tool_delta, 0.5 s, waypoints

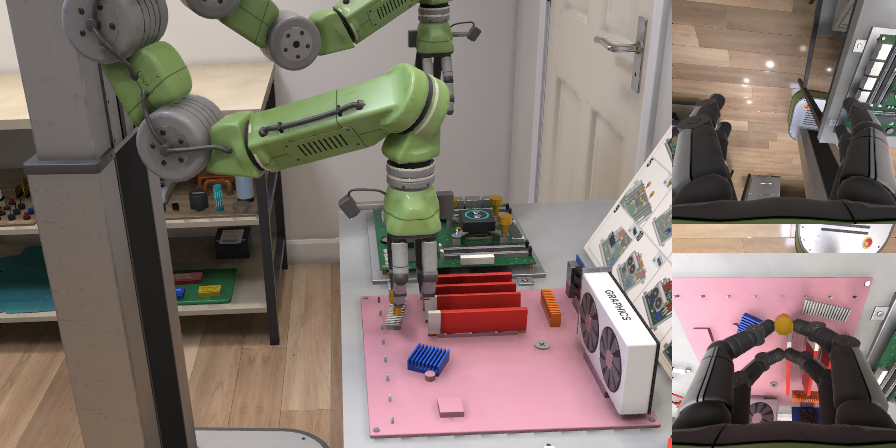R 78 510 923, 0 100 -2, -3 2 100, 17, tips 19 -16 147, 18 17 147, -18 7 144, -18 -7 144. L 173 420 1534, 0 100 0, 6 0 -100, 126, tips 18 74 147, 18 -74 147, -18 -74 147, -18 74 147. Base. Camera 588, -2 41 91, 100 4 0

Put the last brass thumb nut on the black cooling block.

R482563493501499410485t500503499i500495499m500503501r500497501 B500500500
